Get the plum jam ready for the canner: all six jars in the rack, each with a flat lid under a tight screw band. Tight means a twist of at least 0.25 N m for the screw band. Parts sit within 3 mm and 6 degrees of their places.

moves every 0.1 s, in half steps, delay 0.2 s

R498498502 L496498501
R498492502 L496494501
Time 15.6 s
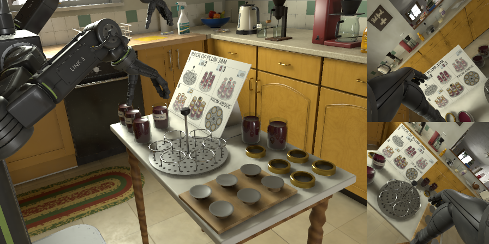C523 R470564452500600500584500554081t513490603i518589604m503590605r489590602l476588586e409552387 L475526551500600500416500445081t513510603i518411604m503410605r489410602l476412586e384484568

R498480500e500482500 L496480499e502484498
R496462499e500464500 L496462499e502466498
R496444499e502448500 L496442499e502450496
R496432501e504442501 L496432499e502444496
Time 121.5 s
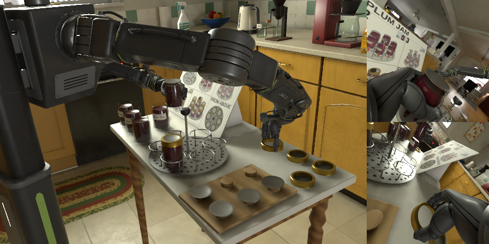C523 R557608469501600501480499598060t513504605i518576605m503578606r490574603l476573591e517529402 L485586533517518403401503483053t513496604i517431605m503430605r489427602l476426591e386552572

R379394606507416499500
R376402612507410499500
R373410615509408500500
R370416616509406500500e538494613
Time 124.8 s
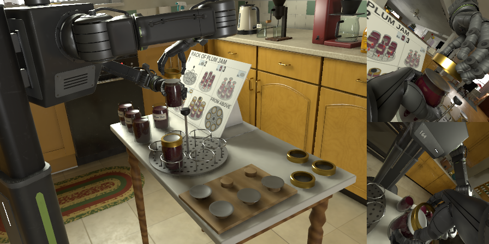C523 R485567535488599510402490483060t513504605i518576605m504578605r489574603l476573591e519518465 L484586534517518403401503483053t513496604i517431605m503430605r489427602l477426591e386552572

R499514497
R499514497
R499514497
R499514497
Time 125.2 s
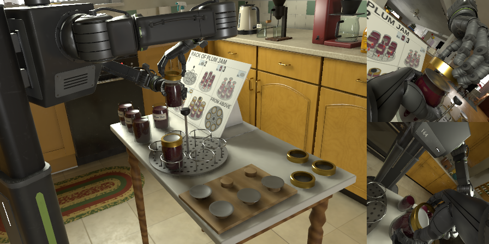C523 R485569535488599510402490483060t513504605i518576605m504578605r489573603l476573591e519519464 L484586534517518403401503483053t513496604i517431605m503430605r489427602l477426591e386552572

R496512498
R492506503
R489504504498500495500
R489502506490500487500e487482529
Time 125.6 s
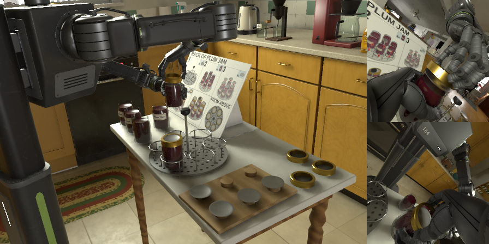C523 R485572535488599510402490483060t513504605i518576605m504578605r489573603l476573591e519520464 L484586534517518403401503483053t513496604i517431605m503430605r489427602l477426591e386552572

R491504505484500482500e481464538
R495506502481500479500e478456540
R496506500485500480500
R498506499
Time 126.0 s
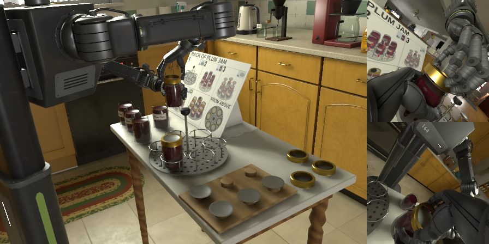C523 R484573536493600507402494483060t513504605i518576605m504578605r489573603l476573591e518518467 L484586534517518403401503483053t513496604i517431605m503430605r489427602l477426591e386552572

R499506497494500493500
R499508497 Lt503456490
hold
R499504497
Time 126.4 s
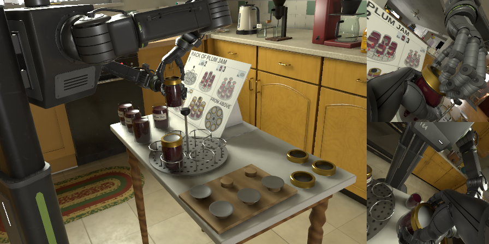C523 R484574536501600500401501483060t513504605i518576605m504578605r489573603l476573591e516514471 L484586534517518403401503483053t513496604i517431605m503430605r489427602l477426591e386552572

hold
hold
R497500497501520498500 L498496499500490500500
R496500498501542498500 L498498499500478500500
R495500498503576499500e523486447 L498498499500460500500
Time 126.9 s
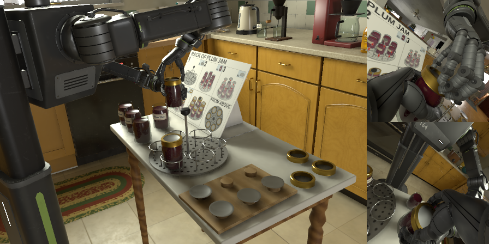C523 R484575536501600499401501483060t513504605i518576605m504578605r489573603l476573591e516514472 L484587534517518403401503483053t513496604i517431605m503430605r489427602l476426591e386552572

R495500498503604499500 L498496499500448500500
R493500497504622500500e523456423 L497496497500438500500
R492500499504630500500e512436433 L497496497499434502500
R492498499504628500500e497416453 L495496498499434502500
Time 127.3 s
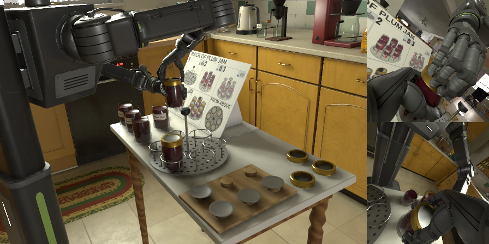C523 R483575536503600499401503515060t513504605i518576605m504578605r489573603l476573591e519512465 L485587534532517407405503468053t513496604i517431605m503430605r489427602l476426591e380555572

R490498502506624501500e473390486 L494496499499438502500
R490498502506608501500e445368520 L493496501499444502500
R493498501505588502500t498518499m500494501e430372539 L495496502499454502500
R493498497503572503500e452420529 L496496500500460500500
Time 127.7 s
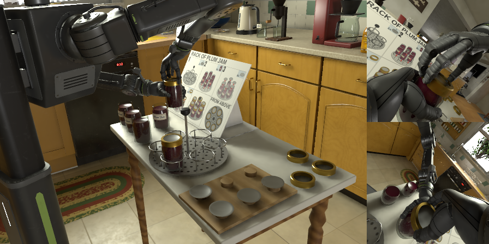C523 R483575536504600498433504574060t514504605i518576605m504577605r490573603l476573591e519500457 L486587534561517423421502438053t513496604i517430605m503430605r489427602l476426591e368568564

R493500497503564503500e494490504 L496496498500466500500
R495502498502568501500e530552487 L499496497500464500500
R499500502504588500500 L501496498500454500500
R502500505505610498500t503517499m500493499 L501496498498444499500
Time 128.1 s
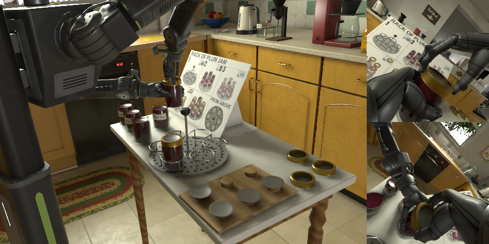C523 R482575536503600498471503596060t511504605i518576605m504578606r489574603l476573591e512485460 L486587535577517438437501422053t513496604i517430605m503430605r489427602l476426591e364580553

R501498507505626498500 L497496501498436499500e515574343
R499500506506634496500t505517499e475524581 L495496502497432501500
R499500506506636496500e449496602 L495496502497430501500
R500500504504638495500e414458615 L496498500497430501500e547532339
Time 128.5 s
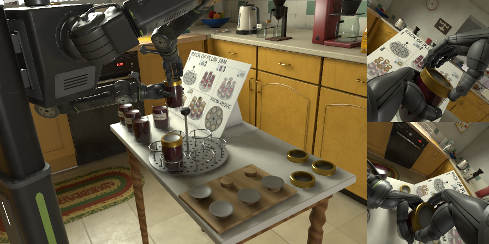C523 R482575537503600498521502598060t511504605i518576605m503578605r489574602l476573591e516495461 L487587535590517460459501409053t513496604i517431605m503430605r489427602l476426591e364592534

R503500503504638495500e391440618 L496498500497430501500e554516358
R502500501502632495500t500518499e384442609 L496496498499432502500t501457490i500525496m500514496l503508501e558504394
R502498501502614495500e394454587 L497494497499442502500e555498435
R500496500502588495500 L497492497500456500500e545496467
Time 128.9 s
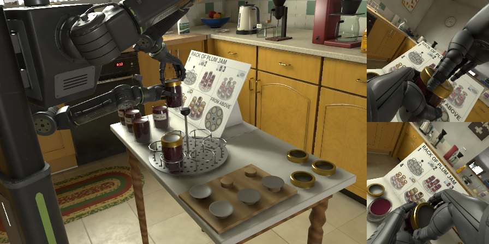C523 R482576538502600498580500560060t514504605i518576605m503577605r489573603l476573591e506491477 L487587537598517494494500400053t513496604i517431605m503430605r489427602l476426591e370598510

R500498500502554496500 L498494495498472499500e529496489
R498498499501528498500
Rt499518499
R499498497
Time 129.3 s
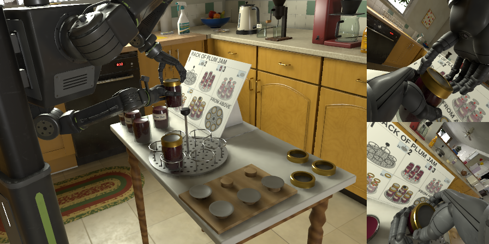C523 R483576538503600498599498512060t514504605i518576605m503577605r489573603l476573591e492486488 L486587538596518521521500402053t513496604i518431605m503430605r489427602l477426591e377598502

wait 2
Rt500512500i499494500m500496500
R498498499500496500500t500503500i500499500m500499500r500499500
R496498498499480502500t500499500i500501500m500501500r500501500l500501500e501492492
R496498498499456502500t500499500i500502500m500502500r500502500l500502500 L498496499500502500500
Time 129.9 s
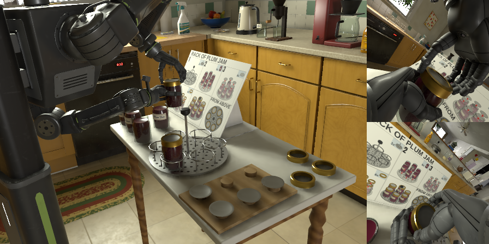C523 R483575538503600498600497507060t513503604i518576605m503577605r489573603l476573591e492486488 L486587538596517523524499403053t513496604i517431605m503430605r489427602l477426591e378597502

R495498498497424501500t500499500i500502500m500502500r500503500l500503500 L498498499502508501500
R495498496497396501500t500498500i500503500m500503500r500503500l501500500e559500441 L498498499502516501500
R493498495497378501500t499493500i500506500m500506500r500509500l500507497e584518419 L498498499502528501500
R492498494497370501500t499491499i500506500m500507500r500510500l500510496e608548399 L499498497500538500500
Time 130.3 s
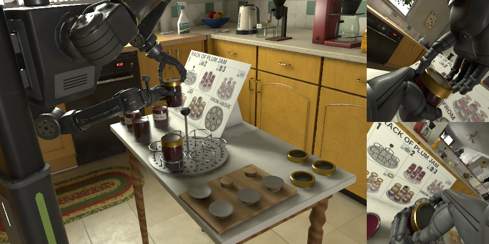C523 R483575538502600498597498525065t513501604i518578605m503579605r489575603l476576591e493484486 L486586538596517522523499403053t513496604i517431605m503430605r489427602l477426591e377598502

R492498492499366502500t500494500i500505500m500504500r500508500l500508496e608562388 L499498497500544500500
R494496493499366502500l500504498e597564385 L498496499501546498500
R499496493499364502500e579560391 L498496499503548499500
R499498493499366502500e555544410 L496496498503548499500
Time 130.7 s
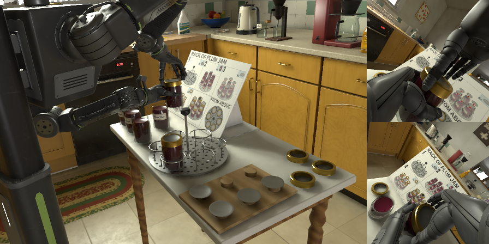C523 R482576538503600497562501579080t512492604i518585605m503586605r489585603l477584588e507488473 L487587537598518506506499400053t513496604i517431605m503430605r489427602l477426591e372598509

R501498494501374503500e529518439 L496496498503546499500
R502496496501386503500e516510463 L496496500500542500500
R502492501503392503500e524548469 L496498500500540500500
R503492503503392503500e533592475 L496498500500542500500
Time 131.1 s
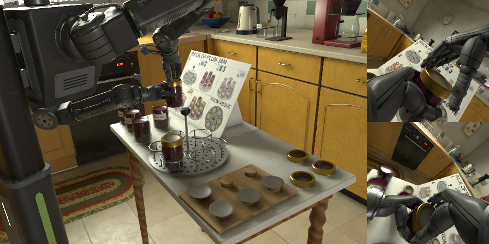C523 R482576536504600496495504600081t513492604i518586605m503586605r489586603l477585587e517495459 L487587536597517481481501402053t513496604i517431605m503430605r489427602l477426591e367595524

R502494501500384504500 L497498501502544501500
R503496497499376506500 L497498501502546501500
R502496496497368507500 L497496501502548501500
R500496496497366507500e485564570 L495496502500548500500
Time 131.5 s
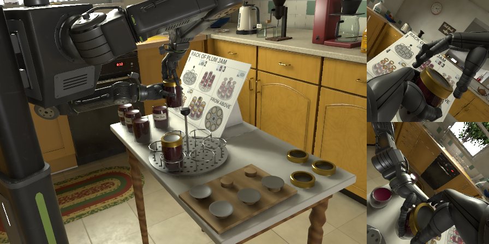C523 R482576536506600497441505581081t513492604i518586605m503586605r489586603l477585587e521505455 L487587535590517461460501408053t513496604i517431605m503430605r489427602l477426591e364590538

R499496497497368507500e472534584 L495496502501548498500
R499496497497386507500 L496496505501540498500
R498496499498410505500e466498577 L497498503502532501500t500457490m502514497r501508499l501508501
R498496499498442504500 L497498503502520501500
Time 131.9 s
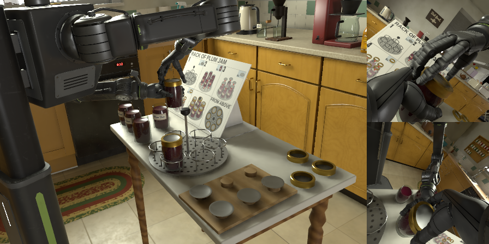C523 R483575536505600499403505524081t513492604i518586605m503586605r489586603l477585587e520516463 L486587534578517439438501421053t513496604i517431605m503430605r489427602l477426591e364580552

hold
hold
hold
hold
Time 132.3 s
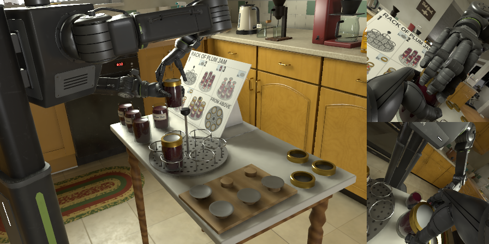C523 R483575536502600499401502485081t513492604i518586605m503586605r489586603l477585587e516516472 L486587534569517429428502430053t513496604i518431605m504430605r489427602l476426591e366574560

hold
R498500495t500504500i500497500m500497500r500498499l500497501e498492505
R499500493499500497500t500506500i500496500m500495500r500497499l500496502e497486501
R499500493t500506500i500496500m500495500r500496500l500495502
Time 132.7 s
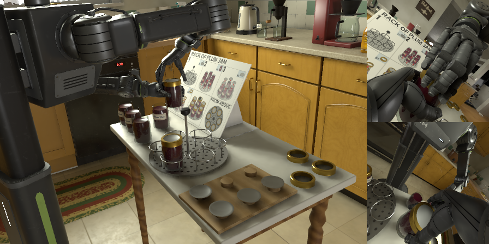C523 R483575536502600499401502483081t513493604i518586605m503586605r489586603l477585587e516516472 L486587535568517429428502431053t513496604i518431605m504430605r489427602l477426591e366573560

Rt500505500i500496500m500495500r500495500l500495502
Rt500506500i500495500m500495500r500494500l500495502
R499500497t500506500m500495500l500495501
Rt500506500i500496500m500499500r500495500l500496500
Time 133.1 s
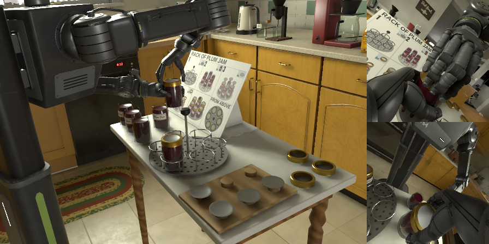C523 R483575536503600499401503483067t513500604i518580605m503579605r489580602l477576591e515514472 L486587535568517429428502431053t513496604i518431605m504430605r489427602l477426591e366573560

Rt500502500i500499500r500495500l499500500 Ll503508501
Rt500516500i500493501m500495500
Rt501530496i500485500m500491499l500502500
R499498497500504500500t502539492i499479499m500488499r501494500
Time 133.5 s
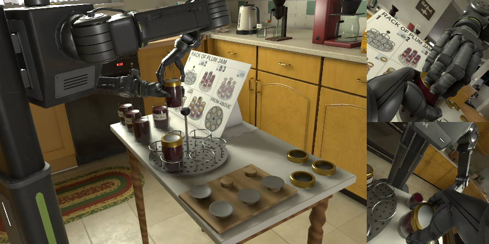C523 R483575536503600499401503483063t513503604i518578605m503579605r489574602l477573592e515514472 L486587535568517429428502431053t513496604i518431605m504430605r489427602l477426591e366573560

R497500497500518500500 L499496497500490500500
R496500498501540498500t503538491i499478498m501486499l500499500 L499496497499476502500
R495500498501570498500e520486454 L499496497499456502500
R495500498503596497500t502538491 L499496497499440502500
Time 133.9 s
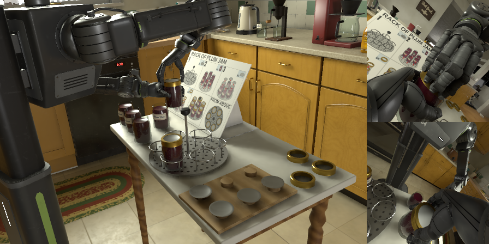C523 R483576536503600498401503487059t513506605i518577606m503578605r489574602l477574592e516514472 L486587535570517430429502429053t513496604i518431605m504430605r489427602l477426591e365574560

R495500498503612497500r500494500e523460429 L499496497497428501500
R495500498504620500500 L496496498497422501500e509596325
R494500499504622500500 L496496500497420501500
R494500499506618501500 L495496502499422502500
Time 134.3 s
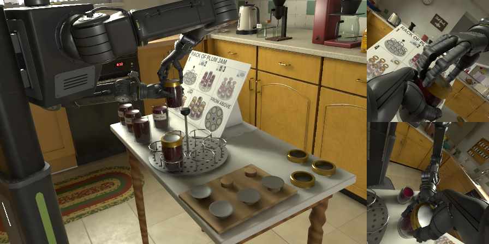C523 R483576535505600497407506536059t514505605i518576605m503577605r489573602l477573592e519511463 L487587535587517453452501412053t513496604i518431605m504430605r489427602l477426591e363586545

R493498501505592502500e480420491 L495496502499438502500
R494498499505562504500 L493496501500456500500
R496498500503538503500 L496496500500472500500
R496500500500526500500 L497496501500482500500
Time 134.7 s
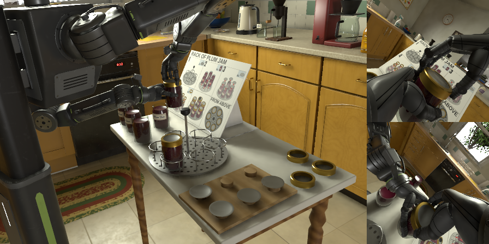C523 R483576536504600497442504581059t514505605i518576605m503578605r489573602l477573592e518498457 L487587537598517488487500401053t513496604i518431605m504430605r489427602l477426591e367597518

R496500500500520500500 L498496499500486500500t501457490m500514496l501509502
R496498500500518500500 L496496498500488500500
R496498498500518500500 L496496498500488500500
R496500498501518498500t500538491r501494500 L496498498500488500500
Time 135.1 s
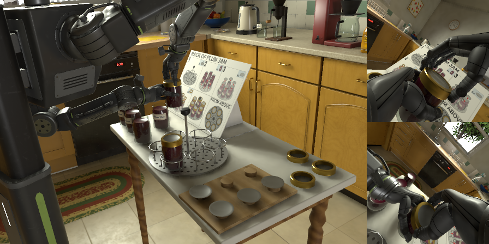C523 R482576536502600497455503589059t514505605i518576605m503578605r489573602l477573592e515491459 L487587537599517498498500400053t513496604i518431605m504430605r489427602l477426591e370598510

R498500499501520498500 L496498498498488499500
R498500499501518498500e467462525 L496498498498488499500
R496498498500518500500 L496496498497488501500
R496498498500518500500 L496496498499488502500e513500486
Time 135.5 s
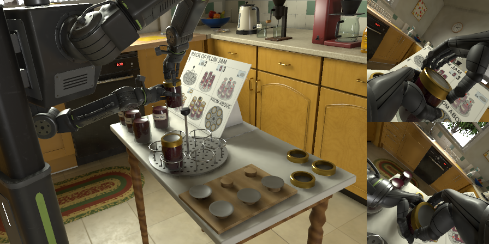C523 R482576536502600498464503593059t514505605i518576605m503578605r489573602l477573592e511484462 L487587537598517504504500400053t513496604i518431605m504430605r489427602l477426591e372598505

R496500498500518500500e499500502 L496496498500488500500
R496500498500522500500 L496498498500486500500
R496500500500534500500e536548479 L496498498498478499500e522498486
R497500501503546499500e550572472 L496496498498474499500t502457490l502508501e528498491
